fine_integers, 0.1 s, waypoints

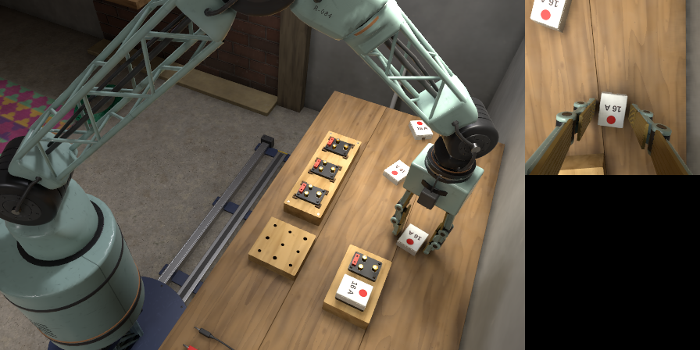R 427 -740 31, 0 0 -100, -21 -98 0, 68. Base. Camera -238 -691 886, 58 32 -75, 48 -88 0
42733,-73966,3120,31223,-3299,-37,6844,0,0,0

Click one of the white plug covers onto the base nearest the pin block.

42747,-73949,3201,31239,-3217,-17,3942,15,-1,-1
